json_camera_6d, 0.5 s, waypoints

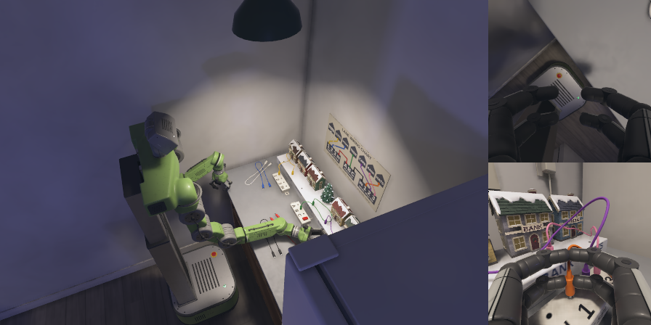R 426 410 1604, 91 27 -31, -41 67 -62, 0, tips 18 -6 132, 18 5 132, -18 10 130, -18 -11 130. L -138 157 1939, 6 70 71, 95 19 -27, 25, tips 18 20 131, 18 -21 131, -18 -21 131, -18 21 130. Base. Camera 1532, -7 -70 -71
{"right": {"position": [0.426, 0.410, 1.604], "rotation": [-0.043, -0.692, -0.721, -0.407, 0.671, -0.620], "gripper": 0.000, "thumb": [0.018, -0.006, 0.132], "index": [0.018, 0.005, 0.132], "middle": [-0.018, 0.010, 0.130], "ring": [-0.018, -0.011, 0.130]}, "left": {"position": [-0.138, 0.157, 1.939], "rotation": [0.321, -0.691, 0.648, 0.945, 0.189, -0.266], "gripper": 0.025, "thumb": [0.018, 0.020, 0.131], "index": [0.018, -0.021, 0.131], "middle": [-0.018, -0.021, 0.131], "ring": [-0.018, 0.021, 0.130]}, "base": [0.000, 0.000, 0.000]}

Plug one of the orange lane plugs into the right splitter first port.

{"right": {"position": [0.424, 0.430, 1.624], "rotation": [0.023, -0.676, -0.736, -0.408, 0.666, -0.624], "gripper": 0.000, "thumb": [0.019, 0.014, 0.113], "index": [0.018, -0.025, 0.104], "middle": [-0.018, -0.016, 0.108], "ring": [-0.018, 0.016, 0.108]}, "left": {"position": [-0.139, 0.157, 1.939], "rotation": [0.321, -0.690, 0.649, 0.945, 0.189, -0.266], "gripper": 0.026, "thumb": [0.018, 0.021, 0.130], "index": [0.018, -0.021, 0.131], "middle": [-0.018, -0.021, 0.130], "ring": [-0.018, 0.021, 0.130]}, "base": [0.000, 0.001, 0.000]}
